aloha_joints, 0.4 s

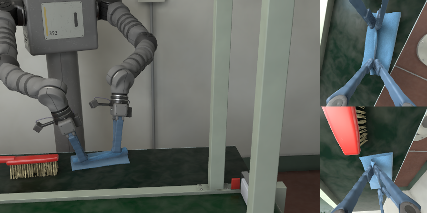R joints 61 11 -50 44 91 -96 -30, 696 -109 29, 5 30 -95, -98 18 0, 2. L joints 69 10 -83 55 89 -73 145, 701 13 35, 26 -20 -94, -94 17 -30, 2. Camera 1919 -401 649, -85 41 -34, 44 90 -1
[1.213, 0.179, -1.451, 0.967, 1.552, -1.271, 2.525, 0.01, 1.056, 0.193, -0.876, 0.759, 1.583, -1.670, -0.521, 0.01]

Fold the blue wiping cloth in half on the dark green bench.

[1.210, 0.177, -1.449, 0.959, 1.536, -1.252, 2.514, 0.02, 1.065, 0.181, -0.875, 0.724, 1.568, -1.652, -0.545, 0.00]
